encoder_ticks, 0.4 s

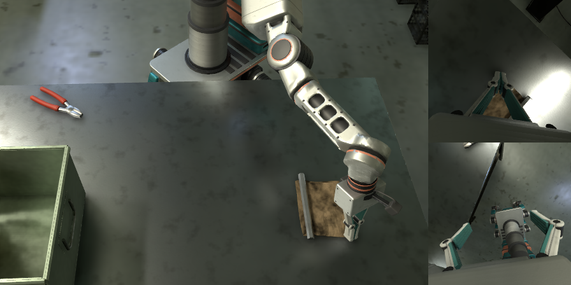R joints 116 3 -87 92 -103 115 -128, 415 56 278, 0 0 -100, 0 -100 0, 144. L joints 67 45 70 34 102 97 152, 410 944 19, 9 22 -97, 97 -24 3, 0. Torso joints 286. Camera 1023 1064 1083, -42 -42 -81, -73 68 2
3371,2085,1062,3090,875,3354,591,144,2812,2564,2848,2436,3213,3155,3776,0,286

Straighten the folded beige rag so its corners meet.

3371,2083,1062,3088,875,3355,589,144,2816,2576,2856,2414,3223,3142,3784,8,286
